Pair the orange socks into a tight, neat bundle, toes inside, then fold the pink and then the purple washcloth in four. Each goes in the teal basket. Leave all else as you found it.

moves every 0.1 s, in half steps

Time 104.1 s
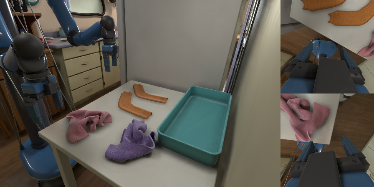C527 R416583369500600500479500402094e355545417 L456572467500600500479500402094e394537512

hold
B501500499
B504500497
R500500500 L500500500 B508501494
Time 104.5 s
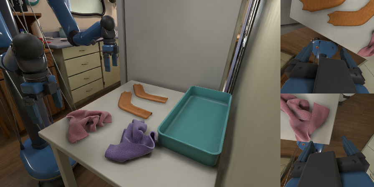C527 R416583368500600500478500402094e356545417 L456571466500600500478500402094e395537512

B513502491
B517502488
B521502486
B524502484
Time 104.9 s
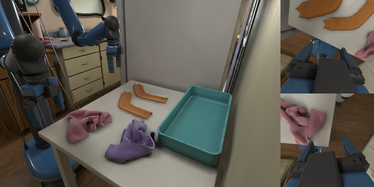C527 R419583364500600500474500403094e360545415 L464572461500600500474500403094e403537509

B527503481
B529503479
B531503478
B533503476
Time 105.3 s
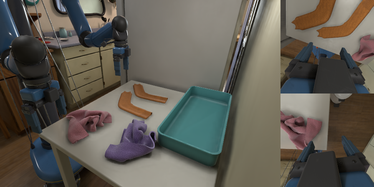C527 R424583356500600500468500405094e368545411 L474572450500600500468500405094e416537502

B535503475
B536503475
B537503474
B537503474
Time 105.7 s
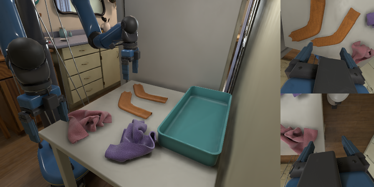C527 R429583346500600500461500408094e377545406 L486572436500600500461500408094e432537493

B536503475
B534503476
B533503476
B531503478
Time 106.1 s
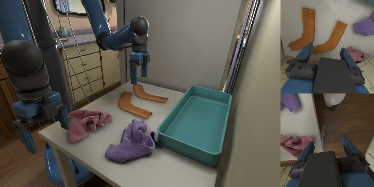C527 R432583337500600500454500411094e386545400 L497572422500600500454500411094e447537483

B528503480
B525503482
B523502483
B520502486
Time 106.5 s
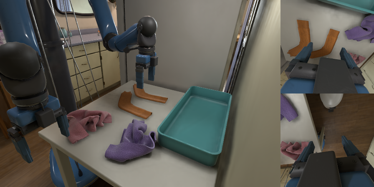C527 R435583330500600500449500414094e392545395 L504572411500600500449500414094e458537474

B515502489
B511501492
B507500495
hold
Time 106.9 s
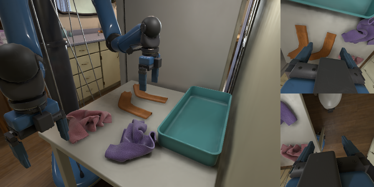C527 R436583327500600500448500415094e395545393 L506572407500600500447500415094e463537470

hold
hold
hold
hold
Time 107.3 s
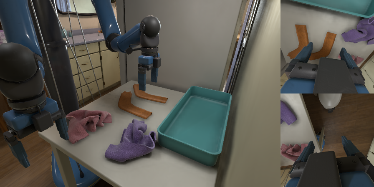C527 R435583327500600500448500415094e395545393 L506572407500600500447500415094e463537470

hold
R510502512499500498500 L499504511495494497500
R519502528497500497500 L496510526490486495500
R537504551494500494500 L491518551483474493500
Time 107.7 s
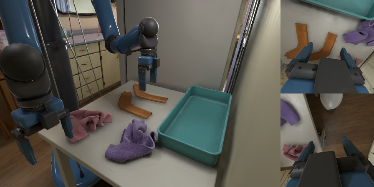C527 R439584331502600498448500415094e394546395 L506573411503600495454497411094e461539474

R551506570493498490500 L487526571476460491486
R559508580492498488500 L487530578477448495500
R562508583493500490487 L488528575484442503467
R564508583495498491500 L489526566491436511500
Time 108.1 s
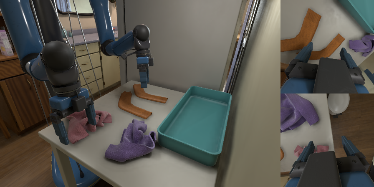C527 R452585349509599492448498414092e391548405 L503579428509598483493484402088e450547493

R566508582498498492470 L490526562493432517460
R567504582499498496500 L490526562496432520461
R566500584501498497477 L488524562496432520467
R567498586501498497500 L489518566495428518500
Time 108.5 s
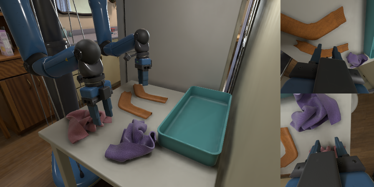C527 R466586367512599492449499414048e392549410 L500585441503598482546483413034e443549503

R567498586501498497484 L490512568495426516500
R564498585501496497500 L489506566494426514500
R564500583501496496500 L489504564494428514500
R566500582500498494500 L489502564494430514500
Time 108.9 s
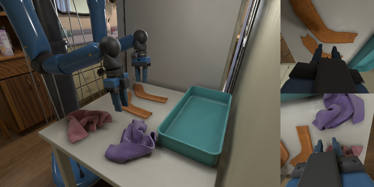C527 R481586386515599491451500413034e397548412 L498586456503598479587487452034e434550511

R566500584498498492500 L489504564496432514500
R568498583498498492500 L489520566497438511500
R567500586498498492500 L487536567499444511500
R567500586497498490500 L487550567501454510500
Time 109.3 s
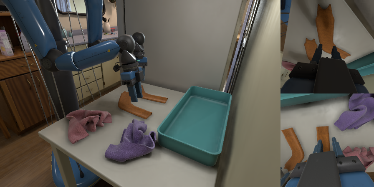C527 R496586405520597489452500412034e405546415 L496592470504598478600495496034e423549515

R566502584498496492500 L491558564501464510500
R563510581498498492500 L492546547502474506500
R562520579498498494500 L494528529501484504500
R559530576499498496500 L498512513
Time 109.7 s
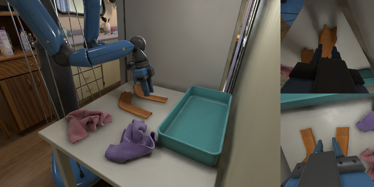C527 R510590422524596487454500411034e415543420 L494600480502598479599500513034e417547515

R558538572499498496500
R556542571499498496500
R552540565499500496500
R538530549499500496500
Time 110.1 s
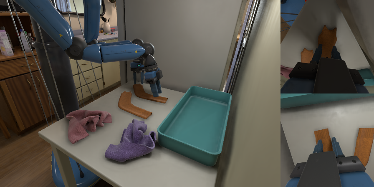C527 R521598437527595486454500411034e427536427 L494600480502598479599500513034e416547515

R522518531
R511508513
hold
hold
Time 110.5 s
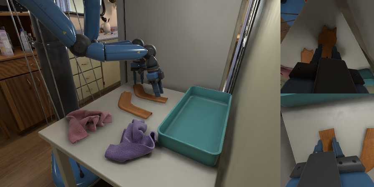C527 R523600440527595486455500411034e430533430 L494600480502598479599500513034e416547515

hold
R499506498 L498506501
R497516499 L497514499
R496524499500498500500 L496524499
